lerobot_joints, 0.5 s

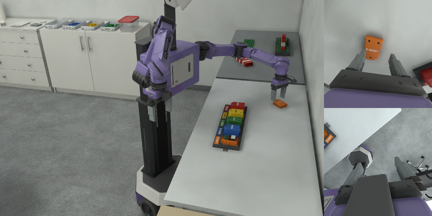R joints 162 -17 -49 111 51 -85 -31, 372 -445 1069, 0 0 -100, 0 -100 0, 94. L joints 68 68 110 87 48 109 -36, 527 425 839, 0 -1 -100, -33 -94 1, 66. Torso joints 681. Base. Camera 1239 -1333 1778, -61 63 -48, 74 67 -5
{"right_j1.pos": 161.7, "right_j2.pos": -16.9, "right_j3.pos": -49.4, "right_j4.pos": 110.9, "right_j5.pos": 50.7, "right_j6.pos": -84.6, "right_j7.pos": -31.3, "right_grip.pos": 100, "left_j1.pos": 68.3, "left_j2.pos": 67.7, "left_j3.pos": 110.1, "left_j4.pos": 87.3, "left_j5.pos": 47.6, "left_j6.pos": 108.7, "left_j7.pos": -36.2, "left_grip.pos": 70, "t1.pos": 680.7, "forward.pos": 0.0, "left.pos": 0.0, "turn_left.pos": 0.0}

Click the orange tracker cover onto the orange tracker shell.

{"right_j1.pos": 161.7, "right_j2.pos": -16.9, "right_j3.pos": -49.4, "right_j4.pos": 110.9, "right_j5.pos": 50.7, "right_j6.pos": -84.6, "right_j7.pos": -31.3, "right_grip.pos": 100, "left_j1.pos": 67.4, "left_j2.pos": 66.8, "left_j3.pos": 109.3, "left_j4.pos": 83.1, "left_j5.pos": 48.4, "left_j6.pos": 105.4, "left_j7.pos": -40.6, "left_grip.pos": 70, "t1.pos": 680.8, "forward.pos": 0.0, "left.pos": 0.0, "turn_left.pos": 0.0}
